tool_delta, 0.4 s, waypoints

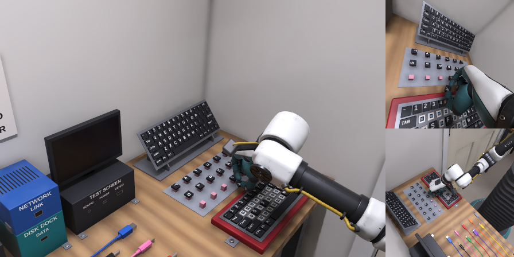R 143 522 664, -1 100 0, -30 0 95, 5, tips 18 32 107, 18 59 108, 7 44 67, -10 41 59, -21 40 54. Base. Camera 1360, 3 49 87, 100 -5 0

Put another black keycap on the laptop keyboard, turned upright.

R477471499500499543495t500503499i501496498m500500500r500500500l501500501 B500500500
